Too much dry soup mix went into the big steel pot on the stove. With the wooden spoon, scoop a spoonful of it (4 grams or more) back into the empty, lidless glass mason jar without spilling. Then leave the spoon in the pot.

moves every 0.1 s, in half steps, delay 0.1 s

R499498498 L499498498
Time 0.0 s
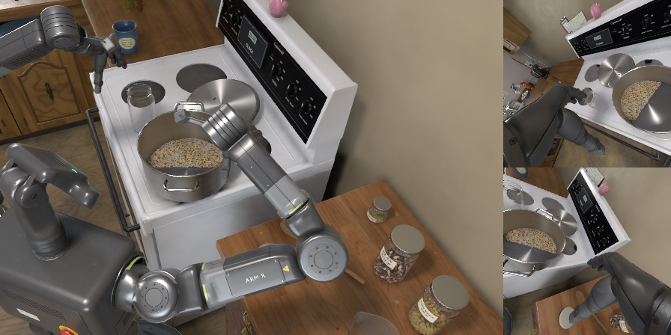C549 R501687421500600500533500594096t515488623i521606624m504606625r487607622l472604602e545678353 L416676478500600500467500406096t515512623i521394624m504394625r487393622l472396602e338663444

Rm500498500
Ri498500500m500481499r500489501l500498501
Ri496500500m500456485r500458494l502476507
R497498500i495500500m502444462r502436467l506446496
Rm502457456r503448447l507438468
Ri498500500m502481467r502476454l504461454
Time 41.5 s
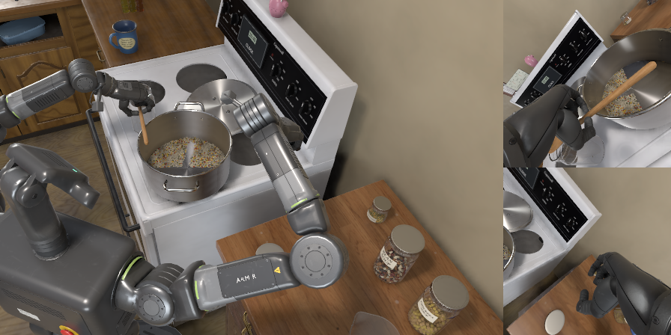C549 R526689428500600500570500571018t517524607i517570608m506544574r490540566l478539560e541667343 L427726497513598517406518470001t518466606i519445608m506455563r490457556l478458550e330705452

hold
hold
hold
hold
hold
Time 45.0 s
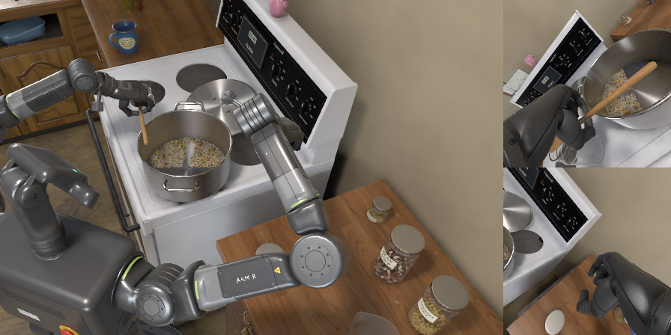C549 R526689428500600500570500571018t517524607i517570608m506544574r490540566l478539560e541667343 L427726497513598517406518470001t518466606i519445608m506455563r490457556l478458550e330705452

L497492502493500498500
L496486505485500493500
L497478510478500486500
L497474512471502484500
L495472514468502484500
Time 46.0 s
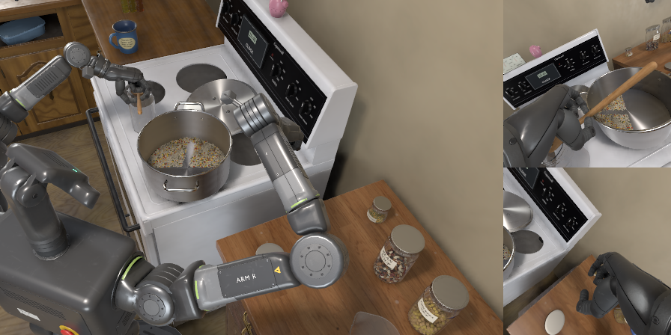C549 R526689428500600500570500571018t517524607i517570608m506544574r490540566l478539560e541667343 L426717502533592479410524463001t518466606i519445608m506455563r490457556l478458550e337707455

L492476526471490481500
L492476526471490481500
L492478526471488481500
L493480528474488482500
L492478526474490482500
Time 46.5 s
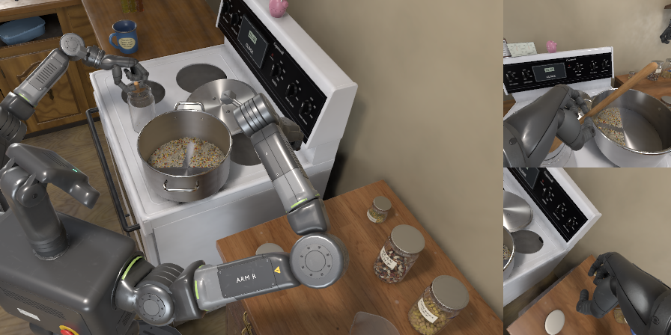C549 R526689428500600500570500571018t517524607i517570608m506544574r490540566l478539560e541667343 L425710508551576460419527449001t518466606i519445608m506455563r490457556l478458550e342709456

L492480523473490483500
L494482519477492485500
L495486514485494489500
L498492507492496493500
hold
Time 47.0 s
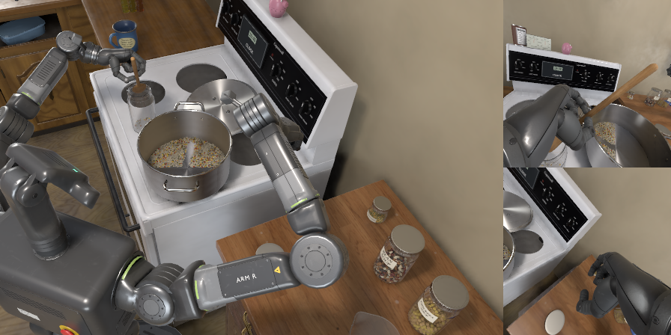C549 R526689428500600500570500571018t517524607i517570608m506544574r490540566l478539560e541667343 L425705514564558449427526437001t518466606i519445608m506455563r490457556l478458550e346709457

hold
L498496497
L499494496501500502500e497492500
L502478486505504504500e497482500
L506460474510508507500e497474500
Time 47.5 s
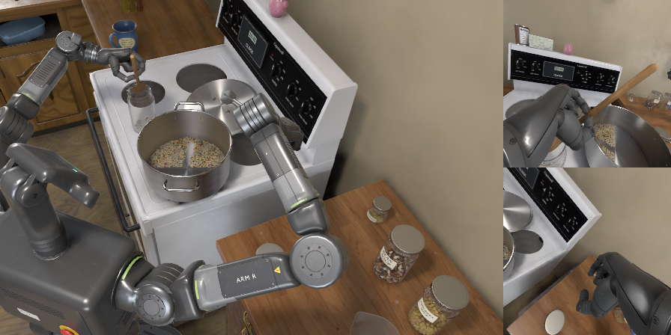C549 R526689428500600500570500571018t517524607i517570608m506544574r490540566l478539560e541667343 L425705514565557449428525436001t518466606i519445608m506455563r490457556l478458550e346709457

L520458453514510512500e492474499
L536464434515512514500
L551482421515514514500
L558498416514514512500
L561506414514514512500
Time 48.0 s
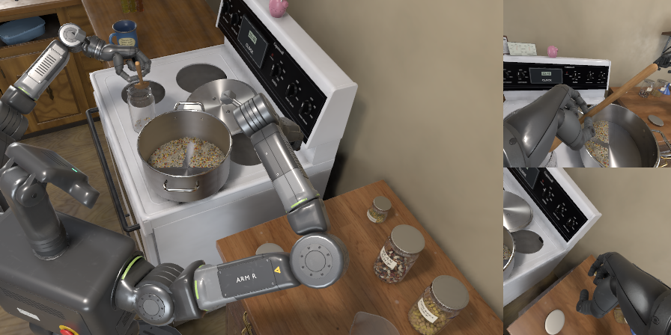C549 R526689428500600500570500571018t517524607i517570608m506544574r490540566l478539560e541667343 L432697501554569451419525446001t518466606i519445608m506455563r490457556l478458550e344704457

L559506415514512512500e507490502
L561506414511512512500e511486502
L561508414510512510500e517488503
L563514417508510507500
L563518420505508506500
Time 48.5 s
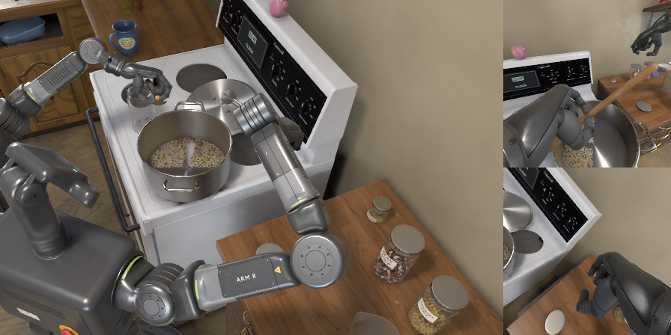C549 R526689428500600500570500571018t517524607i517570608m506544574r490540566l478539560e541667343 L448700478540580454411521459001t518466606i519445608m506455563r490457556l478458550e346702457

L563518420505506506500
L561520421504506505500
L553530430502506503500e532498504
L542544442500504503500
L523568464494502499500
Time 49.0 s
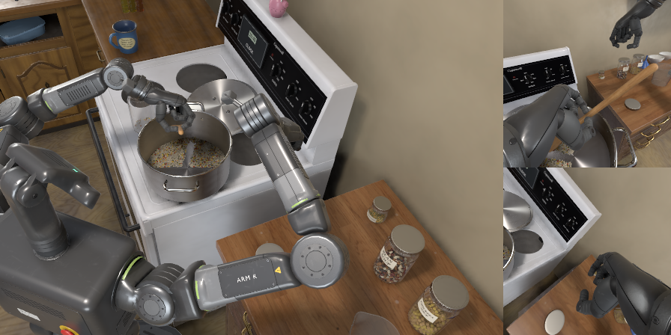C549 R526689428500600500570500571018t517524607i517570608m506544574r490540566l478539560e541667343 L465707458532583455408517466001t518466606i519445608m506455563r490457556l478458550e355701459

L507590482489502498500
L498602494485500496500
L498598497486500495500e487564492
L498586497489500498500
L498568497494500499500
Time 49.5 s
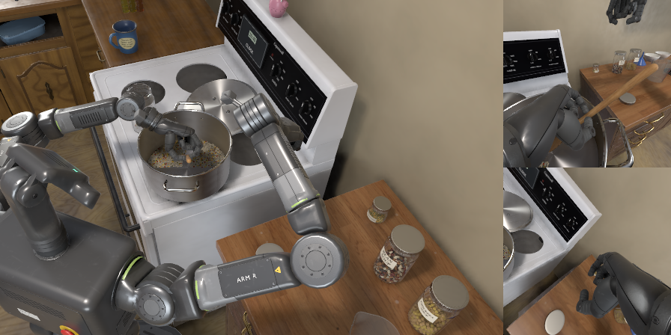C549 R526689428500600500570500571018t517524607i517570608m506544574r490540566l478539560e541667343 L468730452533578447407515465001t518466606i519445608m506455563r490457556l478458550e355716458

L496546498497500500500
L496528501
L497510502
hold
hold
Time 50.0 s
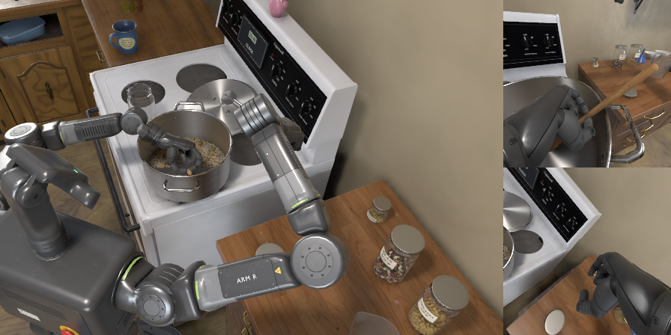C549 R526689428500600500570500571018t517524607i517570608m506544574r490540566l478539560e541667343 L468742452533576444407514465001t518466606i519445608m506455563r490457556l478458550e354723456

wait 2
L498498497
L496502498502500499500
L497506502506500501500
L495510511511500502500
L494516522517500503500
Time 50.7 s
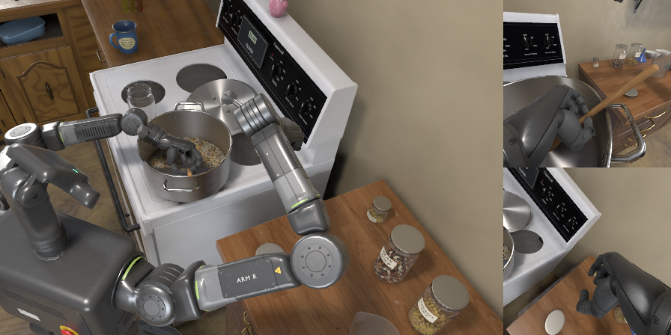C549 R526689428500600500570500571018t517524607i517570608m506544574r490540566l478539560e541667343 L468743453533577446408515465001t518466606i519445608m506455563r490457556l478458550e354723456

L491520531521500505500
L490522534521500505500
L489520535518500504500
L488520538517500503500
L488520541515500504500
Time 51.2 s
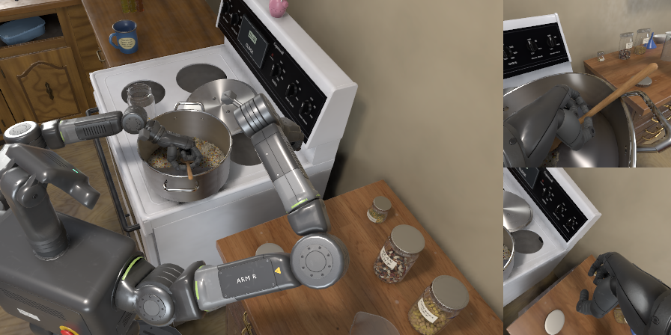C549 R526689428500600500570500571018t517524607i517570608m506544574r490540566l478539560e541667343 L467748461530586459407517468001t518466606i519445608m506455563r490457556l478458550e354721457

L486518542515500504500
L487518544514500502500
L489518545512500503500
L489516540510500503500
L489512533508500501500
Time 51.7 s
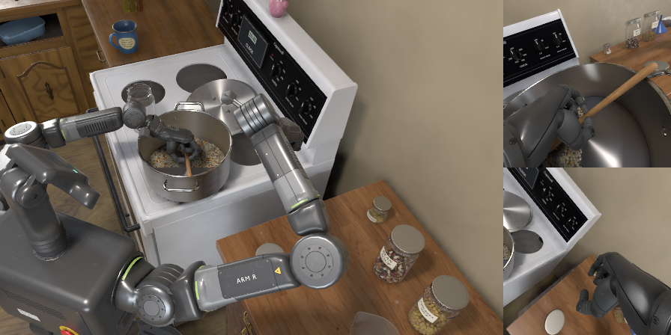C549 R526689428500600500570500571018t517524607i517570608m506544574r490540566l478539560e541667343 L464752473528591471406519470001t518466606i519445607m506455563r490457556l478458550e355722457

L492510523506500501500
L495508516
L496506508503500500500
L495504506
hold
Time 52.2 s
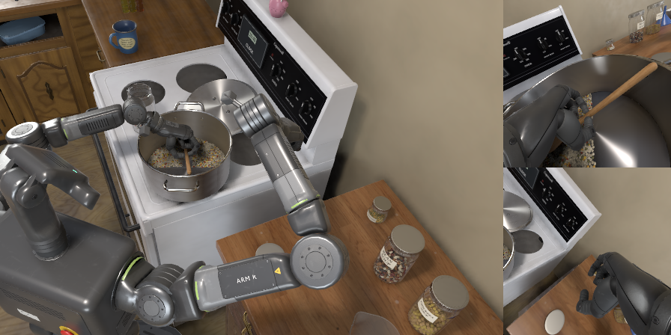C549 R526689427500600500570500571018t517524607i517570608m506544574r490540566l478539560e541667343 L463753479527593475406519471001t519466606i519445607m506455563r490457556l478458550e355722457

hold
R497498502 L497496502501500502500
L494488502506498501500
L496472495514498502500
L498456487524500505500
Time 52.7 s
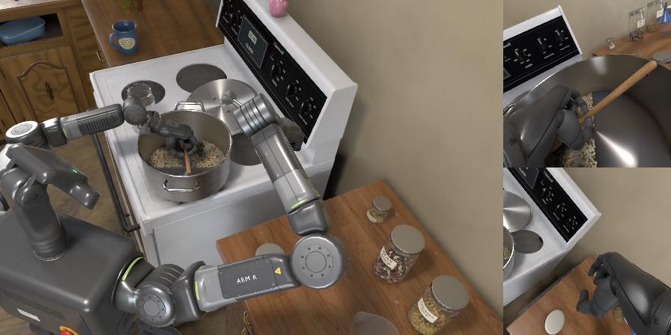C549 R526689428500600500570500571018t517524607i517570608m506544574r490540566l478539560e541667343 L463753479526594477406519471001t518466606i519445608m506455563r490457556l478458550e355721457

L502446479529500506500
L502444476535500507500
L502446479538500507500
L498448484535500507500
L483456497526500506500
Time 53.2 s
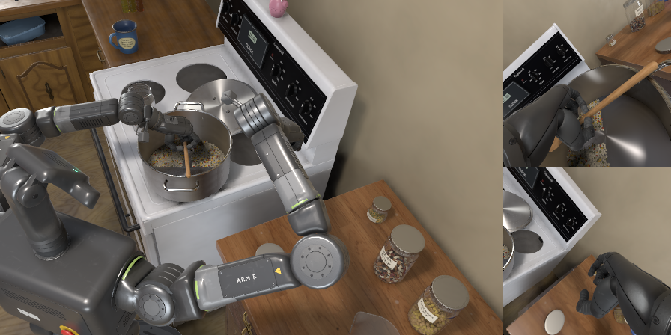C549 R526689427500600500570500571018t517524607i517570608m506544574r490540566l478539560e541667343 L463740476521598504405521477001t518466606i519445608m506455563r490457556l478458550e353710458

R496498501 L465464513521500505500e473468497
L439470535511498502500
L419476549500498500500
L410478556496498498500
L408478557496496498500
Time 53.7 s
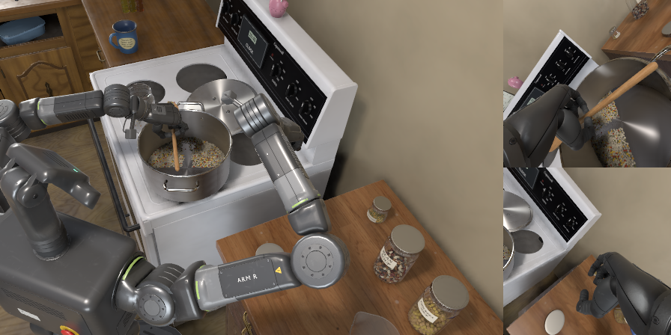C549 R526689428500600500570500571018t517524607i517570608m506544574r490540566l478539560e541667343 L452731482517597519405521479001t518466606i519445608m506455563r490457556l478458550e344704457

L408480557496496501500
L413480554496496501500e453494483
L432482542e465494486
L456486527e479496491
L478494514
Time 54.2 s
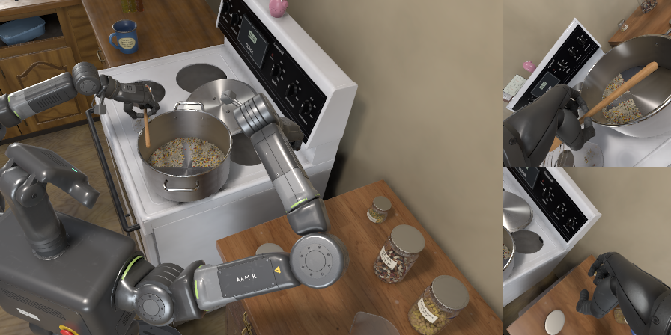C549 R526689428500600500570500571018t517524607i517570608m506544574r490540566l478539560e541667343 L430727497518597516406521475001t518466606i519445608m506455563r490457556l478458550e330704452

L492496503500498500500
hold
hold
hold
hold
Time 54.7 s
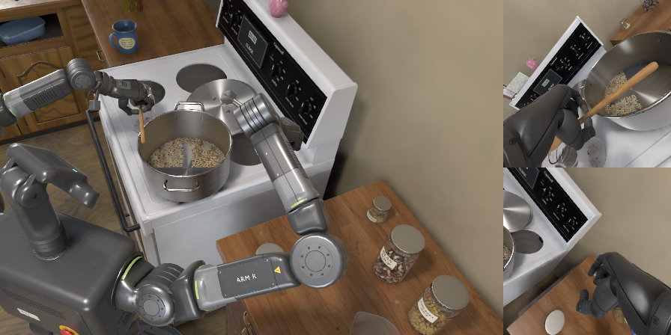C549 R526689428500600500570500571018t517524607i517570608m506544574r490540566l478539560e541667343 L427726499517597516406521474001t518466606i519445608m506455563r490457556l478458550e329704452

hold
L500500497
hold
hold
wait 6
L498492501493500498500
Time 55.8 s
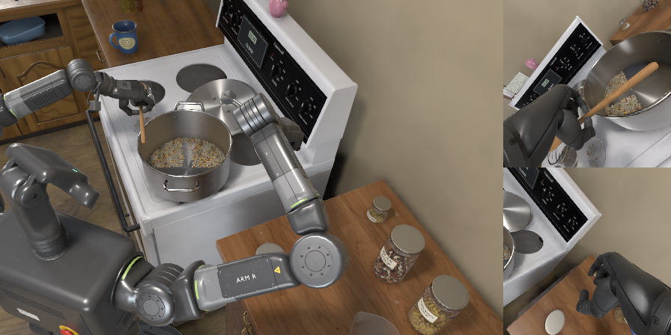C549 R526689428500600500570500571018t517524607i517570608m506544574r490540566l478539560e541667343 L427726499517597516406521474001t518466606i519445608m506455563r490457556l478458550e329704452

L496486505485500493500
L496480508476498490500
L495474511470498490500
L497472512469498488500
L497474512468498486500
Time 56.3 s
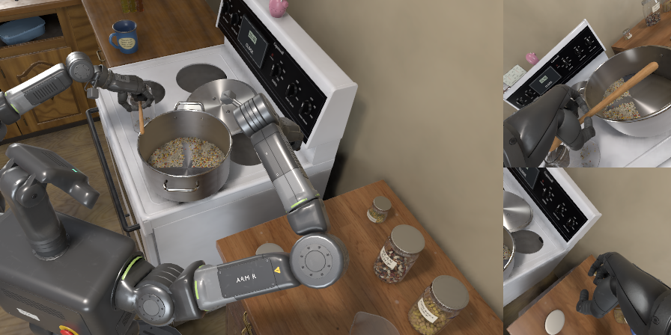C549 R526689428500600500570500571018t517524607i517570608m506544574r490540566l478539560e541667343 L427723500523597500407522470001t518466606i519445608m506455563r490457556l478458550e331704453

L495474514468496486500
L493474515469496485500
L493476520471492484500
L492478523471490481500
L492476526471490481500
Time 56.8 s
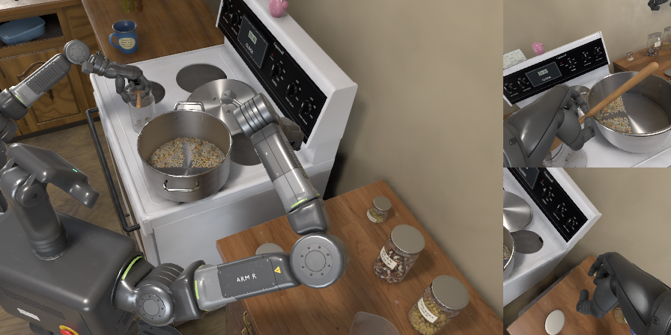C549 R526689428500600500570500571018t517524607i517570608m506544574r490540566l478539560e541667343 L426716504536590474412524459001t518466606i519445608m506455563r490457556l478458550e337705455

L492478526471490481500
L493478528471490481500
L492478526471488481500
L493478525474488482500
L492480523474490482500
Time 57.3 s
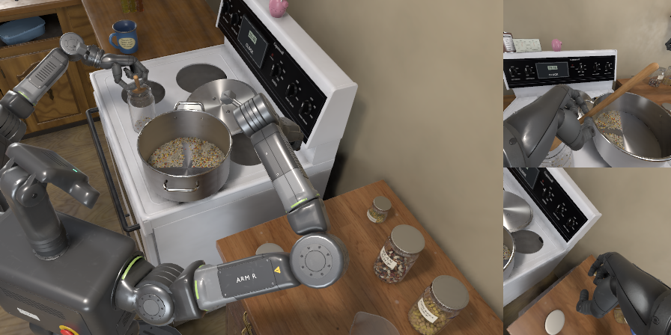C549 R526689428500600500570500571018t517524607i517570608m506544574r490540566l478539560e541667343 L425710510554572456421526444001t518466606i519445608m506455563r490457556l478458550e342707456

L494482519478492484500
L495486514485494489500
L498492507492496496500
hold
L499496498500500500500
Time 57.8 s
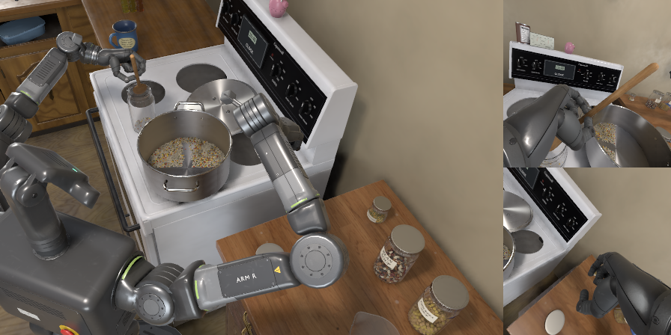C549 R526689428500600500570500571018t517524607i517570608m506544574r490540566l478539560e541667343 L425706515565557449428524435001t518466606i519445608m506455563r490457556l478458550e345708457

hold
hold
L502478486505504504500e493480498
L509460471510506507500
L525456452515506511500
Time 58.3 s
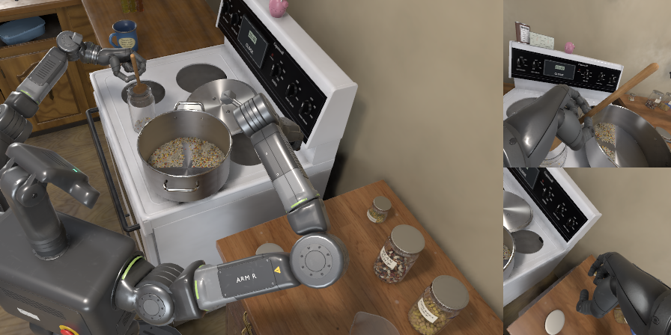C549 R526689428500600500570500571018t517524607i517570608m506544574r490540566l478539560e541667343 L425705514564558449427524436001t518466606i519445608m506455563r490457556l478458550e345706457

L542466435515506514500
L556482424513502515500
L567496419512500513500
L572504418512498513500
L572504418512498513500e502476499
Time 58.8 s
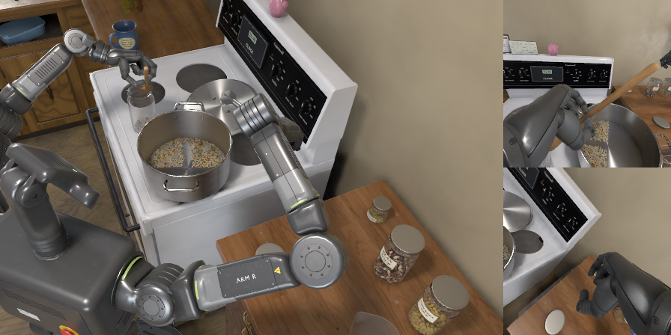C549 R526689428500600500570500571018t517524607i517570608m506544574r490540566l478539560e541667343 L437699498554571455422523441001t518466606i519445608m506455563r490457556l478458550e340702456

L570508419511498512500e511470502
L571510421508496511500e520472503
L575514423504494509500e531472505
L573514427503492508500
L573516427505490506500
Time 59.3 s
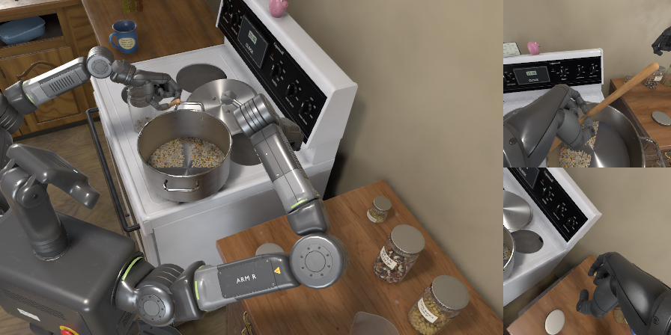C549 R526689428500600500570500571018t517524607i517570608m506544574r490540566l478539560e541667343 L457702477547580464422519440001t518466606i519445608m506455563r490457556l478458550e344695457

L571522428504490505500
L565528433501492504500
L553540444498494504500e546484501
L531564465494496499500
L511588485490498493500
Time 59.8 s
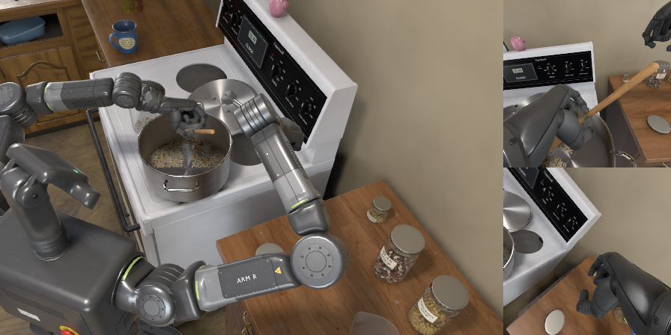C549 R527689428500600500570500571018t517524607i517570608m506544574r490540566l478539560e541667343 L475710460545583468426516435001t518466606i519445608m506455563r490457556l478458550e357688457

L501604494486500491500
L498602497489500491500
L498588497491500494500e498554501
L499574496494500495500e494542499
L499548498
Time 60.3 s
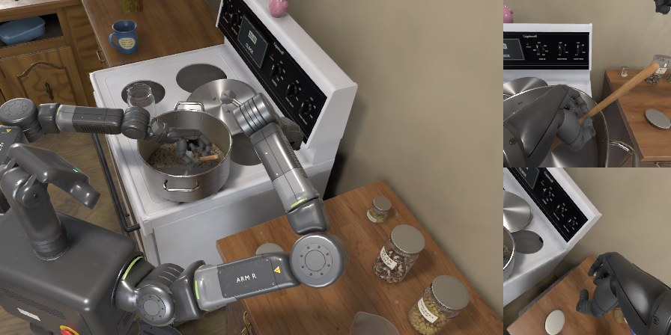C549 R526689428500600500570500571018t517524607i517570608m506544574r490540566l478539560e541667343 L477735457550577461427514433001t518466606i519445608m506455563r490457556l478458550e356704459

L497530500
L496510501
hold
hold
hold
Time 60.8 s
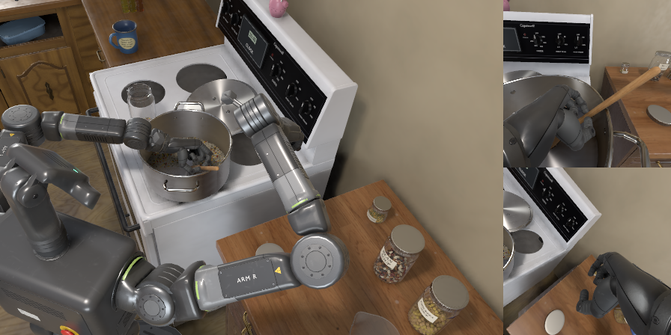C549 R526689428500600500570500571018t517524607i517570608m506544574r490540566l478539560e541667343 L478743457551576460427514433001t518466606i519445608m506455563r490457556l478458550e356708459

hold
hold
L497496500
hold
hold
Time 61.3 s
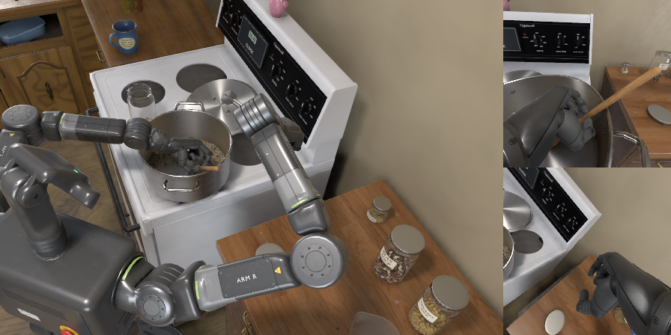C549 R526689428500600500570500571018t517524607i517570608m506544574r490540566l478539560e541667343 L478743457551576460427514433001t518466606i519445608m506455563r490457556l478458550e356708459

hold
hold
L496500498
L497502500501500502500
L495506504505500504500
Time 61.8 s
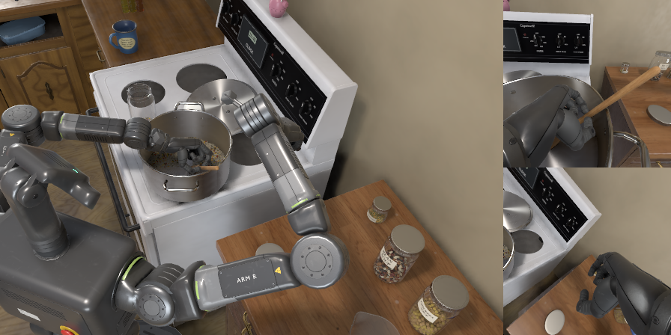C549 R526689428500600500570500571018t517524607i517570608m506544574r490540566l478539560e541667343 L478743457551576460427514433001t518466606i519445608m506455563r490457556l478458550e356708459

L491510509509500506500
L486518518514500509500
L480522524515500511500
L477522529515500511500
L475522533515500511500
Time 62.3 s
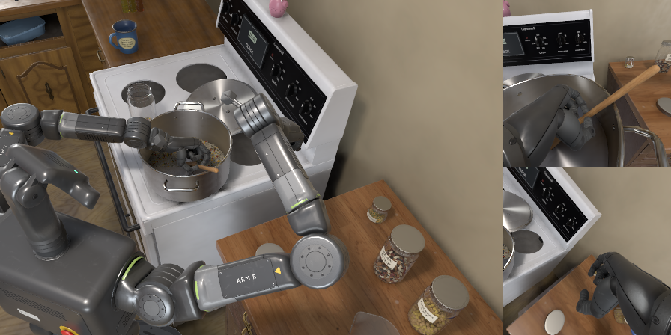C549 R526689428500600500570500571018t517524607i517570608m506544574r490540566l478539560e541667343 L475746461547582467426516434000t518465606i519445607m506455563r490457556l478458550e356707459

L475522533514500509500t501493498
L473520534514498509500
L473520537513498508500
L473520537511500509500
L471520538510500507500
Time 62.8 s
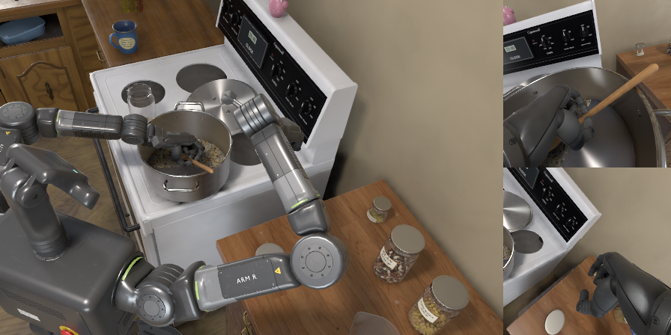C549 R526689428500600500570500571018t517524607i517570608m506544574r490540566l478539560e541667343 L469750470540589479425518436000t518466606i519445607m506455563r490457556l478458550e353706458

L472518536509500506500
L477516529506500505500
L483512520504500505500
L486510515502500503500
L491508509
